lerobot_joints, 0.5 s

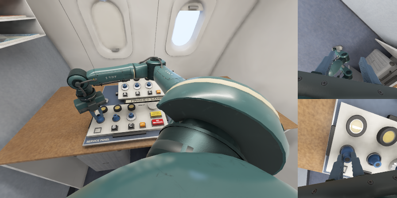R joints 80 45 -82 102 -96 93 77, 460 -193 81, -1 0 -100, -34 -94 0, 18. L joints 90 109 -70 130 -77 105 88, 239 438 196, 0 0 -100, 92 -40 0, 60. Torso joints 360. Base. Head -57 42. Camera 76 -70 475, 41 -62 -67, -83 -55 0
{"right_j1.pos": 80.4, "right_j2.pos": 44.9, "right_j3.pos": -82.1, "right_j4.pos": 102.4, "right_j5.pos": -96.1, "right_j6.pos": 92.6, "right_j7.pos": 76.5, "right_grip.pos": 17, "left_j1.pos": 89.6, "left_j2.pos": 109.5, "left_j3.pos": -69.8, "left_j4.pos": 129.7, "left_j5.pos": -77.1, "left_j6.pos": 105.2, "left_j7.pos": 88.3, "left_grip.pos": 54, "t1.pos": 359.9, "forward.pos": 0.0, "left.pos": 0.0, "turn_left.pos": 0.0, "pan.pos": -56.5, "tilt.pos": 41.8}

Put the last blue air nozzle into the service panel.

{"right_j1.pos": 79.2, "right_j2.pos": 44.7, "right_j3.pos": -82.7, "right_j4.pos": 102.1, "right_j5.pos": -97.4, "right_j6.pos": 91.3, "right_j7.pos": 76.4, "right_grip.pos": 0, "left_j1.pos": 89.6, "left_j2.pos": 109.5, "left_j3.pos": -69.9, "left_j4.pos": 129.7, "left_j5.pos": -77.1, "left_j6.pos": 105.2, "left_j7.pos": 88.3, "left_grip.pos": 54, "t1.pos": 359.9, "forward.pos": -0.1, "left.pos": 0.0, "turn_left.pos": 0.0, "pan.pos": -56.5, "tilt.pos": 41.8}
